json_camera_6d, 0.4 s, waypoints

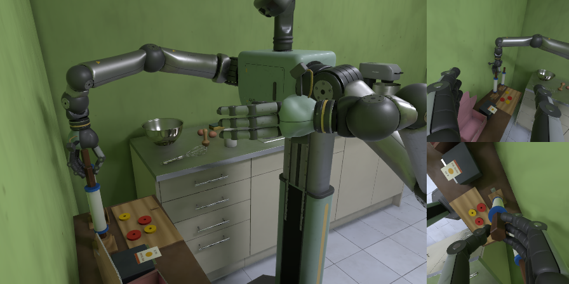R -410 94 968, 3 94 35, -100 6 -7, 20, tips 0 -19 145, 23 14 146, 0 19 148, -23 14 146. L 62 -59 603, -86 -8 51, 51 -32 80, 126, tips 0 76 145, 23 -74 147, 0 -74 147, -23 -74 147. Base. Camera 728, -4 -94 -35
{"right": {"position": [-0.410, 0.094, 0.968], "rotation": [0.083, 0.347, -0.934, -0.996, 0.060, -0.066], "gripper": 0.020, "thumb": [0.000, -0.019, 0.145], "index": [0.023, 0.014, 0.146], "middle": [0.000, 0.019, 0.148], "ring": [-0.023, 0.014, 0.146]}, "left": {"position": [0.062, -0.059, 0.603], "rotation": [-0.097, -0.943, -0.318, 0.509, -0.322, 0.798], "gripper": 0.126, "thumb": [0.000, 0.076, 0.145], "index": [0.023, -0.074, 0.147], "middle": [0.000, -0.074, 0.147], "ring": [-0.023, -0.074, 0.147]}, "base": [0.000, 0.000, 0.000]}

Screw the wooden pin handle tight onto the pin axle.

{"right": {"position": [-0.409, 0.094, 0.967], "rotation": [0.243, 0.334, -0.911, -0.969, 0.116, -0.216], "gripper": 0.020, "thumb": [0.000, -0.020, 0.145], "index": [0.023, 0.014, 0.145], "middle": [0.000, 0.020, 0.148], "ring": [-0.023, 0.014, 0.145]}, "left": {"position": [0.062, -0.059, 0.602], "rotation": [-0.096, -0.943, -0.318, 0.509, -0.321, 0.799], "gripper": 0.126, "thumb": [0.000, 0.076, 0.145], "index": [0.023, -0.074, 0.147], "middle": [0.000, -0.074, 0.147], "ring": [-0.023, -0.074, 0.147]}, "base": [0.000, 0.000, 0.000]}
